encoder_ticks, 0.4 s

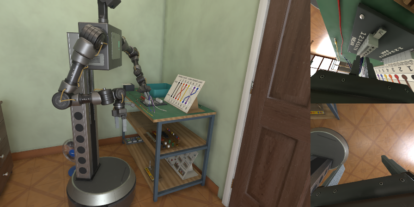R joints -29 9 -3 133 -34 -100 6, 224 -274 805, 11 -19 -98, 56 -80 22, 110. L joints 47 76 -113 115 8 -5 47, 340 342 838, 42 -55 -72, 80 61 0, 14. Torso joints 833. Base. Camera 459 -1265 1265, -3 96 -28, 100 5 5
1715,2149,2014,3560,1658,912,2115,110,2583,2917,762,3359,2136,1994,2584,14,833,0,0,2048

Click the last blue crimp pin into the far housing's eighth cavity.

1716,2148,2015,3559,1660,912,2112,110,2656,3044,821,3498,1991,1972,2483,14,833,0,0,2048
